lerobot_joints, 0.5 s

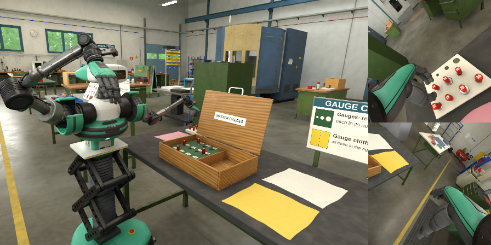R joints 144 52 -88 96 -84 98 -135, 469 -210 442, 0 0 -100, 100 0 0, 96, tips 15 -12 123, 21 106 124, 4 106 125, -13 107 122, -28 104 102. L joints 147 134 -86 79 42 -82 7, 66 832 107, 1 -2 -100, -25 -97 2, 26, tips 15 -26 124, 24 -67 125, 6 -68 125, -10 -40 66, -21 -39 59. Torso joints 225. Base. Camera 1242 -667 573, -64 73 -25, 75 66 3
{"right_j1.pos": 143.6, "right_j2.pos": 52.0, "right_j3.pos": -87.6, "right_j4.pos": 96.3, "right_j5.pos": -84.0, "right_j6.pos": 98.1, "right_j7.pos": -135.2, "right_grip.pos": 100, "right_thumb_x.pos": 14.9, "right_thumb_y.pos": -12.0, "right_thumb_z.pos": 123.1, "right_index_x.pos": 21.1, "right_index_y.pos": 105.6, "right_index_z.pos": 124.2, "right_middle_x.pos": 3.9, "right_middle_y.pos": 106.3, "right_middle_z.pos": 125.3, "right_ring_x.pos": -12.6, "right_ring_y.pos": 106.7, "right_ring_z.pos": 121.6, "right_little_x.pos": -28.2, "right_little_y.pos": 104.4, "right_little_z.pos": 102.2, "left_j1.pos": 146.5, "left_j2.pos": 133.6, "left_j3.pos": -86.1, "left_j4.pos": 78.6, "left_j5.pos": 41.8, "left_j6.pos": -82.1, "left_j7.pos": 6.9, "left_grip.pos": 27, "left_thumb_x.pos": 14.8, "left_thumb_y.pos": -25.9, "left_thumb_z.pos": 124.1, "left_index_x.pos": 24.0, "left_index_y.pos": -66.9, "left_index_z.pos": 124.9, "left_middle_x.pos": 6.1, "left_middle_y.pos": -67.5, "left_middle_z.pos": 124.8, "left_ring_x.pos": -9.8, "left_ring_y.pos": -40.1, "left_ring_z.pos": 66.1, "left_little_x.pos": -21.4, "left_little_y.pos": -39.1, "left_little_z.pos": 59.4, "t1.pos": 224.7, "forward.pos": 0.0, "left.pos": 0.0, "turn_left.pos": 0.0}

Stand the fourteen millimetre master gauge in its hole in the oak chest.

{"right_j1.pos": 143.6, "right_j2.pos": 52.0, "right_j3.pos": -87.7, "right_j4.pos": 96.3, "right_j5.pos": -84.0, "right_j6.pos": 98.1, "right_j7.pos": -135.2, "right_grip.pos": 100, "right_thumb_x.pos": 14.9, "right_thumb_y.pos": -12.0, "right_thumb_z.pos": 123.1, "right_index_x.pos": 21.1, "right_index_y.pos": 105.6, "right_index_z.pos": 124.3, "right_middle_x.pos": 3.9, "right_middle_y.pos": 106.3, "right_middle_z.pos": 125.3, "right_ring_x.pos": -12.6, "right_ring_y.pos": 106.7, "right_ring_z.pos": 121.6, "right_little_x.pos": -28.2, "right_little_y.pos": 104.3, "right_little_z.pos": 102.2, "left_j1.pos": 147.2, "left_j2.pos": 132.6, "left_j3.pos": -89.1, "left_j4.pos": 73.2, "left_j5.pos": 39.6, "left_j6.pos": -76.5, "left_j7.pos": 9.1, "left_grip.pos": 27, "left_thumb_x.pos": 15.1, "left_thumb_y.pos": -25.5, "left_thumb_z.pos": 124.1, "left_index_x.pos": 24.1, "left_index_y.pos": -66.9, "left_index_z.pos": 124.8, "left_middle_x.pos": 5.6, "left_middle_y.pos": -67.4, "left_middle_z.pos": 124.7, "left_ring_x.pos": -9.8, "left_ring_y.pos": -40.1, "left_ring_z.pos": 66.1, "left_little_x.pos": -20.8, "left_little_y.pos": -39.3, "left_little_z.pos": 58.9, "t1.pos": 224.6, "forward.pos": -0.1, "left.pos": 0.0, "turn_left.pos": 0.0}
